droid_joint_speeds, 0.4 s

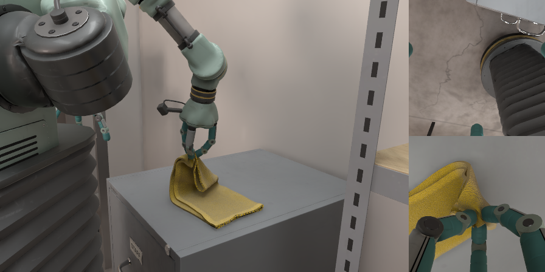R joints 125 -19 146 115 70 58 90, 487 -238 129, 18 19 -96, 98 -14 16, 5, tips 0 -7 146, 12 7 146, -8 8 146. L joints 98 24 -97 103 -115 102 -44, 475 77 159, 0 0 -100, 0 -100 0, 142, tips 0 82 147, 71 -41 147, -71 -41 147. Torso joints 260. Camera -316 -441 394, 94 20 -26, 21 -98 1

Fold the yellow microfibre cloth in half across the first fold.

[-0.01, 0.26, -0.02, 0.23, 0.17, -0.09, -0.48, 0.72, 0.000, 0.000, 0.000, 0.000, 0.000, 0.000, 0.000, 0.000, 0.000, 0.00, 0.00, 0.00, 0.00, 0.00, 0.00, 0.00, 0.00, 0.000, 0.000, 0.000, 0.000, 0.000, 0.000, 0.000, 0.000, 0.000, 0.001]
